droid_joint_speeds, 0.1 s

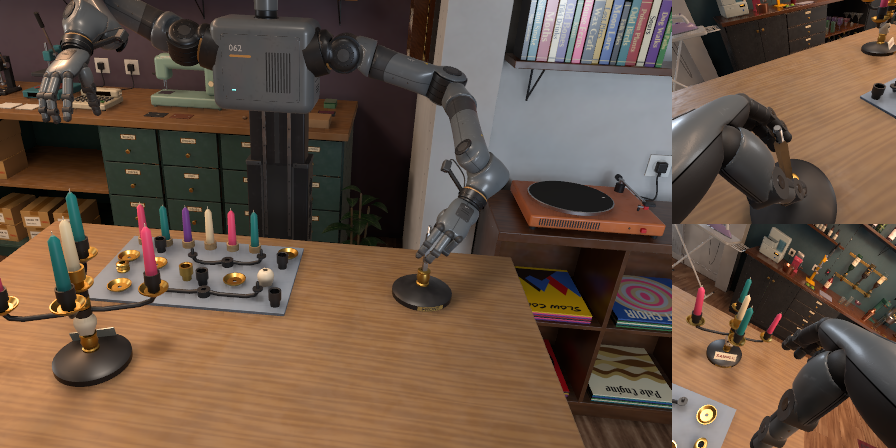R joints 49 118 -47 139 73 -41 66, 522 -299 1254, 15 13 -98, 99 -8 14, 96, tips 17 -13 122, 29 106 123, 6 107 125, -18 107 121. L joints 1 78 -14 85 122 -49 -24, 505 463 986, -7 -48 -87, -98 18 -2, 47, tips 17 -13 124, 26 -78 125, 6 -77 125, -13 -42 61. Torso joints 797. Camera 1568 351 1557, -89 -8 -44, -11 99 3

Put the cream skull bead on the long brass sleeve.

[0.01, 0.03, 0.00, 0.01, 0.03, 0.02, -0.02, 0.00, 0.000, 0.000, 0.000, 0.000, 0.000, 0.000, 0.000, 0.000, 0.000, 0.000, 0.000, 0.000, 0.19, 0.36, 0.12, 0.25, 0.23, -0.44, -0.06, 0.45, 0.000, 0.000, 0.000, 0.000, 0.000, 0.000, 0.000, 0.000, 0.000, 0.001, 0.004, 0.014, -0.005]
